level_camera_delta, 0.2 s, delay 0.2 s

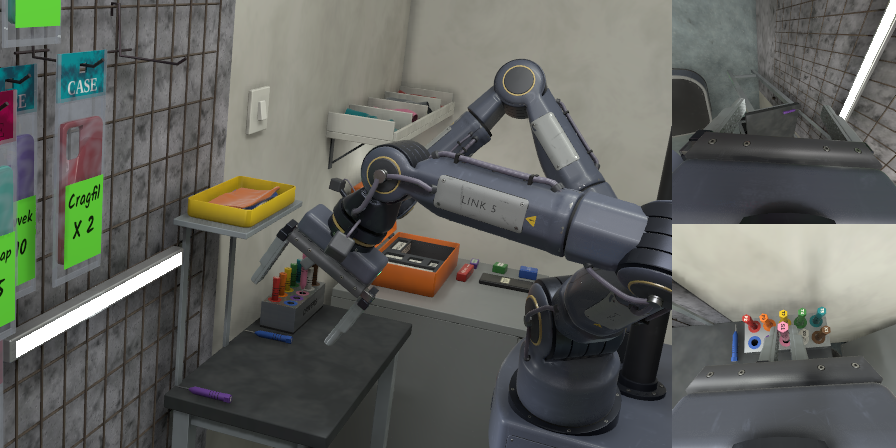R 6 587 1735, -66 72 23, 34 1 94, 15. L -6 423 1077, -45 87 22, -82 -50 28, 110. Base. Camera 713, 3 28 96, 99 -10 0

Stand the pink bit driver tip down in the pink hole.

R500510500500500500497 L500500500500500500500 B500500500
